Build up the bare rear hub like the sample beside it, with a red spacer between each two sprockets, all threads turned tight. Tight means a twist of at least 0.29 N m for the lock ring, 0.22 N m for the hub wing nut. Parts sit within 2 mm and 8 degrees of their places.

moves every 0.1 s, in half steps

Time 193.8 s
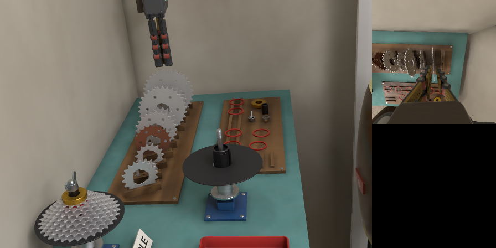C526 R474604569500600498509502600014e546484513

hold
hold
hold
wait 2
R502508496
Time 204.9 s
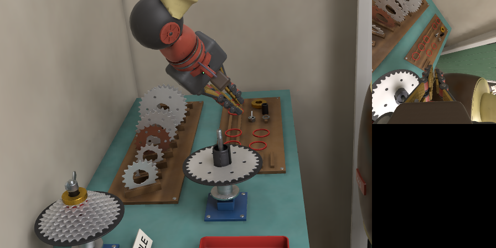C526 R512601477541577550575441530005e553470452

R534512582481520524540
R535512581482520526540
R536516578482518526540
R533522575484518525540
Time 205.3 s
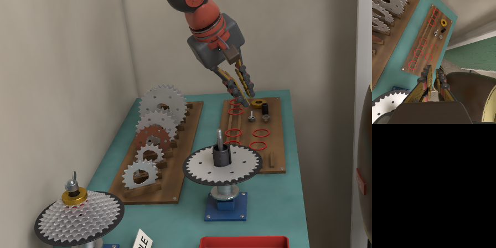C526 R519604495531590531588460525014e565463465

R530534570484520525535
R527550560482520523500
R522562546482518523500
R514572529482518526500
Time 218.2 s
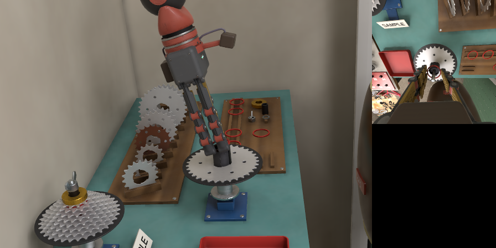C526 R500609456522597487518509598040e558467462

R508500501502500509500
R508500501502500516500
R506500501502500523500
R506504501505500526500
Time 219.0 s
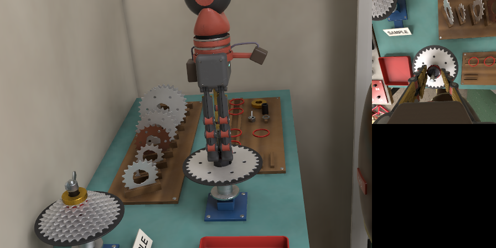C526 R502614456498600491516509598040e569463460

R501514502
hold
R504496502
hold
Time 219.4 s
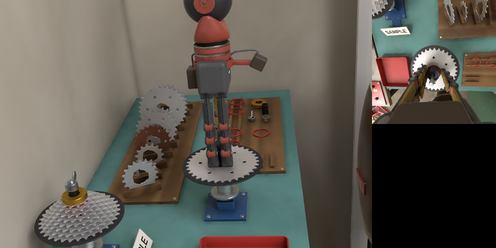C526 R502616456498600491516510598040e567464460

R501498502
hold
hold
hold
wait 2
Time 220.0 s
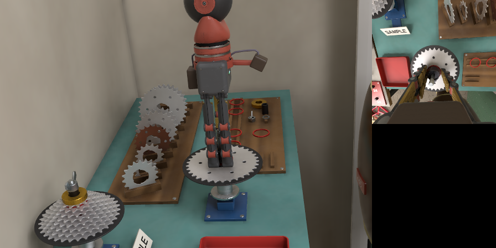C526 R502616456498600491516510598040e567464460

R501496502500500500510
hold
hold
hold
hold
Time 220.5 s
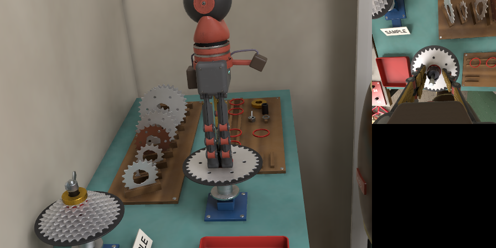C526 R502616456498600491516509598047e567464460

hold
R504488502
R504470502
R501444502500498500500
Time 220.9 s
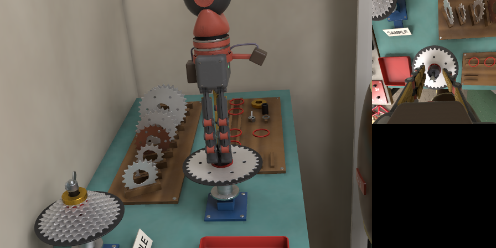C526 R502612456498600491515510598050e569463460

R501422502502496499500
R498408511502496499500
R493404528502496499500
R484422552502496499464
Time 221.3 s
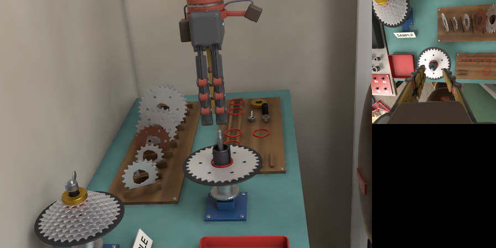C526 R500593460498600492512508599050e580456461

R474454579502496499500
R469486596502496499500
R465506601502496499500
R468516601504496499500
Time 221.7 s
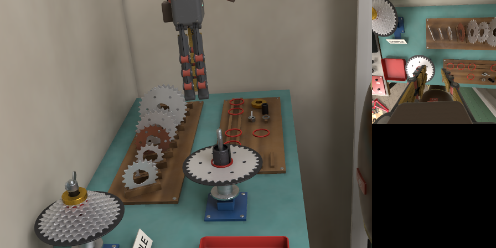C526 R493591480499600492509508599039e576457466

R470516600
R470516600506496501500
R468516601
R467518600504496502500
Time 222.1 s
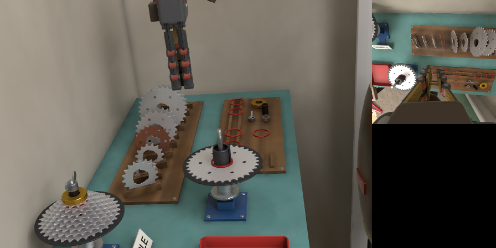C526 R487594498500600494507506600014e566462475

R469518598504496502500
R469518598506496501500
R469518598506496501500
R469518598503496500500
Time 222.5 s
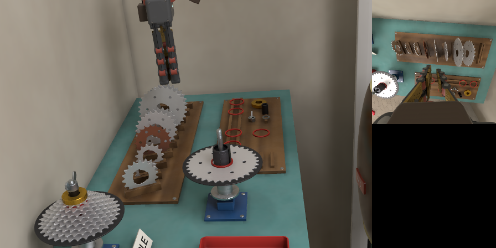C526 R478599523500600496503504600014e557469486

R469518598503496500500
R467516597504496502500
R473516590506496501500
R479520568
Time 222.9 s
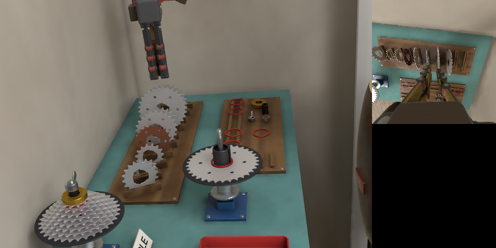C526 R471603543500600497500503600014e549478497

R489528536
R498524511
hold
hold
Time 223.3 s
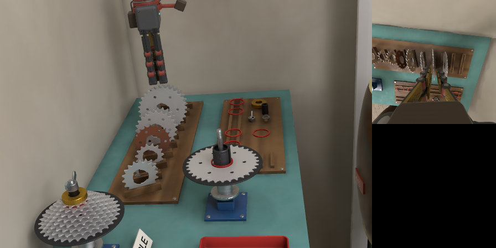C526 R470607546500600498500502600014e546482500

R502496499501498502500
hold
hold
hold
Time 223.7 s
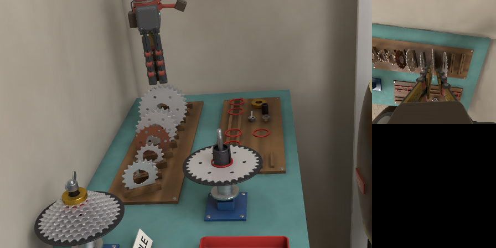C526 R470607546500600498500502600014e546482500

hold
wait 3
R502496493
hold
hold
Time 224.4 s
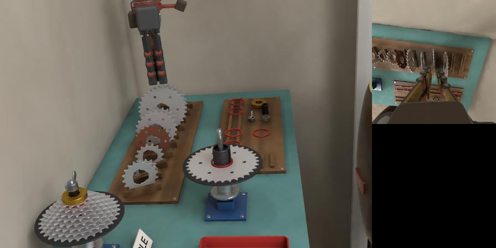C526 R470607546500600498500502600014e546482500

hold
hold
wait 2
R502508499
R502522499499500498500
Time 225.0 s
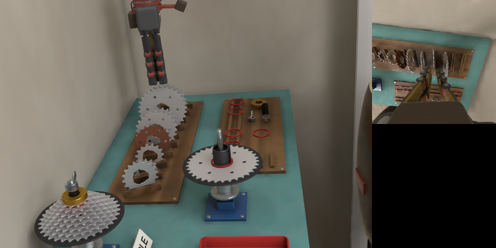C526 R470607546500600498500502600014e546482500

R502530499497502500500
R500524497
R502512496
hold
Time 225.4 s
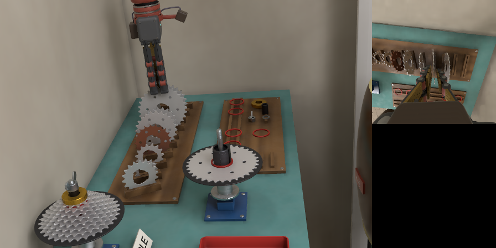C526 R470614546500600497500503600014e544485502

hold
R502496499500500500486
hold
hold
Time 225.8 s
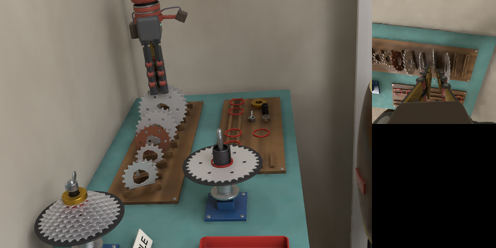C526 R470614546500600497500503600014e544485502

hold
hold
hold
hold
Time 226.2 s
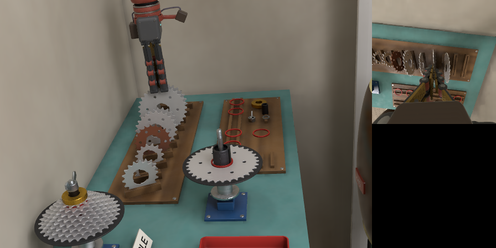C526 R470614546500600497500503600002e544485502

hold
hold
R503496498500500500500
R503494498
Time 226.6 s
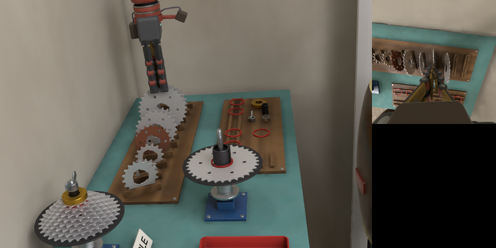C526 R470614546500600497500503600001e544485502

R502478499
R502458499502500499500
R501436492509502498500
R506424481519504498500
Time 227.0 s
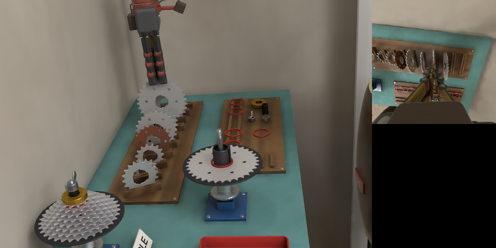C526 R470607545501600499501501600001e546481499

R507418460528504497500
R513422438532504493500
R518442417537506493500
R521462404537506493500
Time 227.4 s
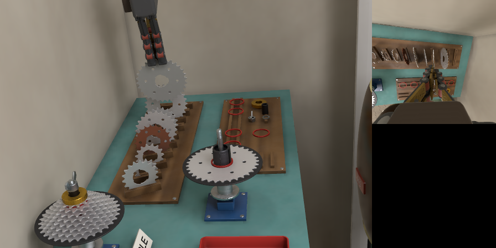C526 R472591533504597523504477597001e553470483

R525480396535506494500
R527492395535506494500
R528498394535506494500
R527498395535506494500
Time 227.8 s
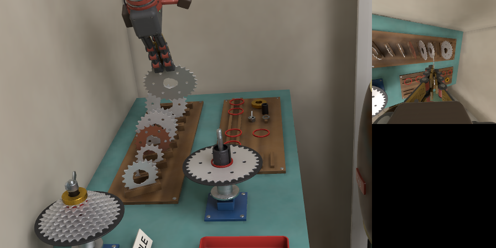C526 R478589510509587548507451587001e556467466

R528500397535506494500
R526502398535506494500
R526504401535506494500
R527506402535506494500
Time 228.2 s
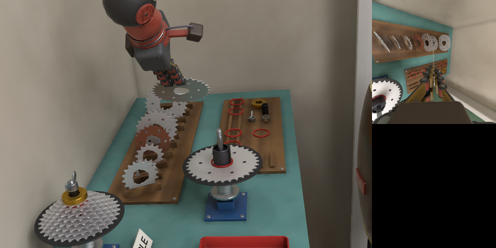C526 R483590488515570570508429570001e551472450

R528506404535506494500
R528506407535506494500
R528508407535506494500
R529510408535506494500
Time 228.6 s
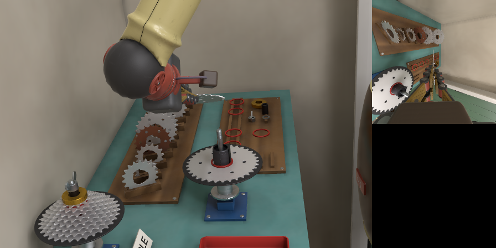C526 R489592466520548585507412548001e544483433

R529510411535508494500
R528512414536508495500
R528524417535506494500
R527540425532506493500
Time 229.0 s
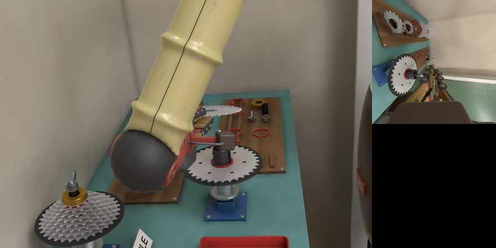C526 R494594448525526593506403525001e537500416

R519554451525506496500
R510562480513504498500
R506556498506502498500
R505542504
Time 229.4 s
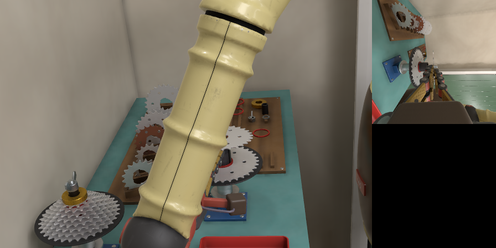C526 R496607438529510595504401510001e532518408

R505522504
hold
hold
hold
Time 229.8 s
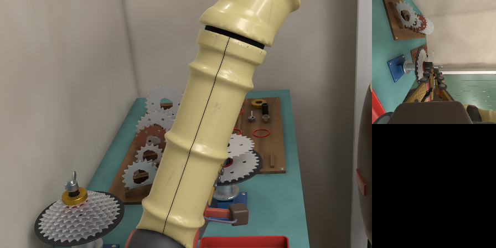C526 R497611438529510595504401509001e531520407

hold
hold
R501496504
R502496506
R502498506
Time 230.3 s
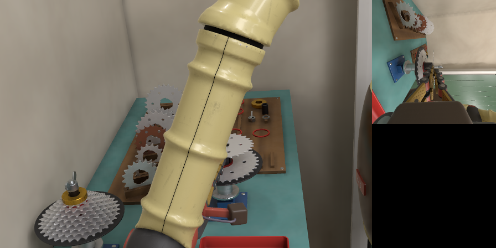C526 R497611439529510595504401509001e531520407

hold
hold
hold
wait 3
R504496502497498500500
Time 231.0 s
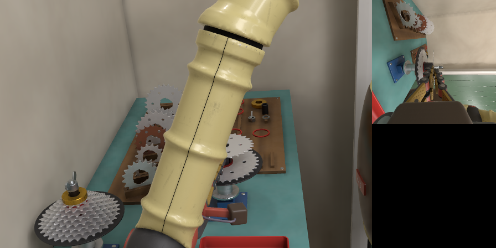C526 R497611439529510595504401510001e531520407

R505496504496498501500
R507498502496498501500
R505500504
R501502502
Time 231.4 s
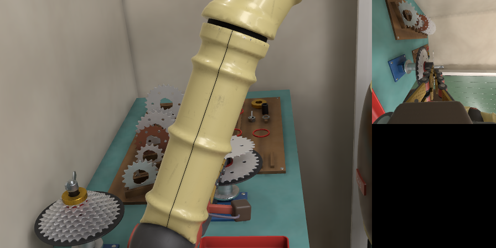C526 R497612439527513595504401512001e532518408

R500504500
R503504500
R503506500
R503506500
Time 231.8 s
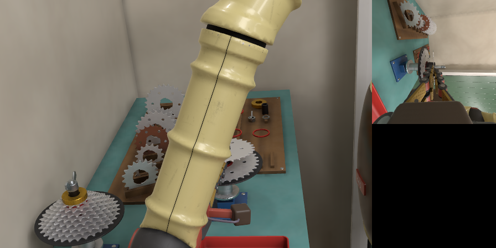C526 R497614439528513595504401512001e531520407

R501508502
R501508502
R502508503
R502506503
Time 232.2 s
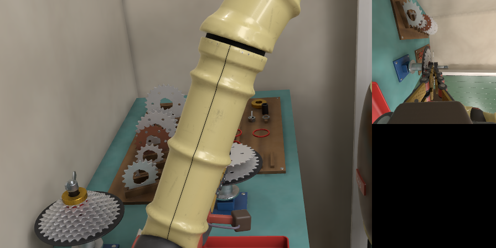C526 R497616439528513595504401512001e531522407

R501506502
R503504500
hold
hold
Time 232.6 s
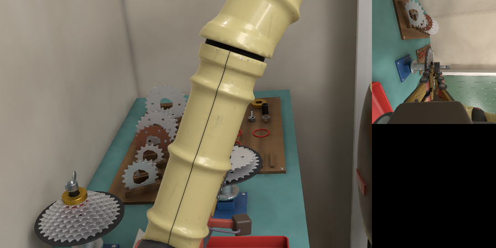C526 R497618439528513595504401512001e530523407

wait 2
R502496503500500500509
hold
R503496500
R498494491
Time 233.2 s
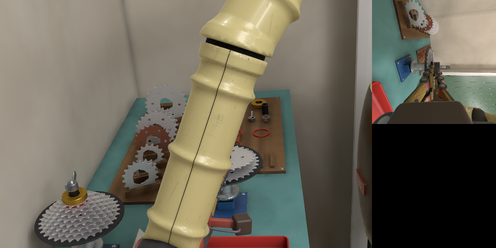C526 R497618439527513595504401513001e530523407

R494492479
R490484463498504504500
R485470446494508509500
R483438448490514517500
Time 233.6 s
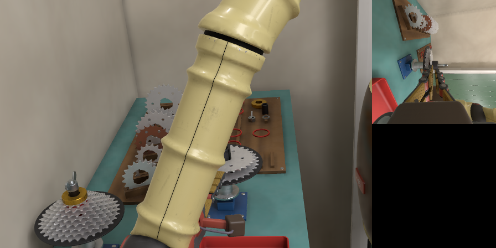C526 R495614432530517594508402515005e531523405

R493418478487520522500
R500404510484522525500
R505402526484524525500
R512418543484524525500
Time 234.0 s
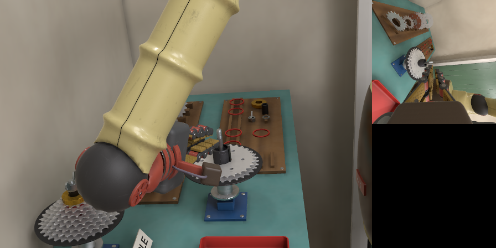C526 R495594434540534585529407524005e535503413

R521442562485524526500
R529478576485524526500
R531506582484524525500
R531524584484524525500
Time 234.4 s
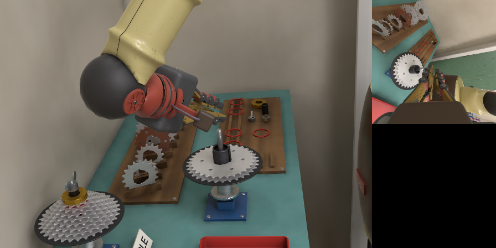C526 R500591448545550574548417527005e541487428

R531528584484524525500
R531530584484524525500
R532530583483522528500
R531530582483522528500
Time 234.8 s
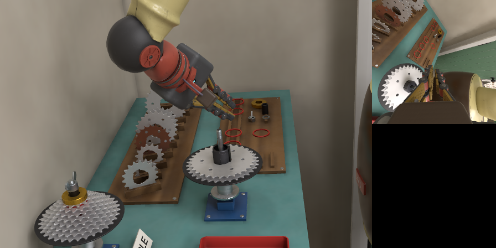C526 R507600469545569556570433526005e548479444

R534530582485522526540
R532530583485522526540
R531530582483522528540
R533532580482522526540
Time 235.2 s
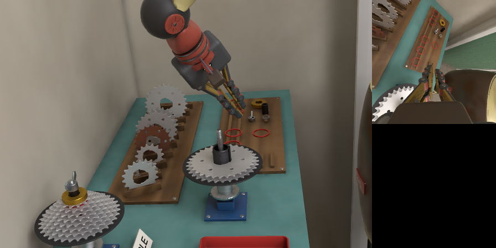C526 R513607487539584539585452519005e557473458

R534532582484522525540
R534530582485522526540
R534530582485522526537
R535532584485522526500
